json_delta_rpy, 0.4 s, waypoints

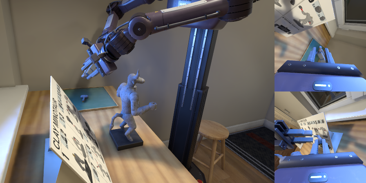R 538 -237 251, 81 40 -43, 11 -83 -55, 13. L 565 -199 272, 9 -76 -65, 12 -64 76, 30. Base. Camera 1006 368 474, -76 -55 -36, -61 79 8

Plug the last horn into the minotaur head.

{"right": {"position": {"x": 0.0, "y": -0.3, "z": -0.1}, "grip": 0.00}, "left": {"position": {"x": 1.9, "y": -20.8, "z": -17.6}, "rotation": {"roll": -0.4, "pitch": 0.0, "yaw": 0.3}}, "base": {"forward": -0.1, "left": -0.1, "turn_left": 0.0}}
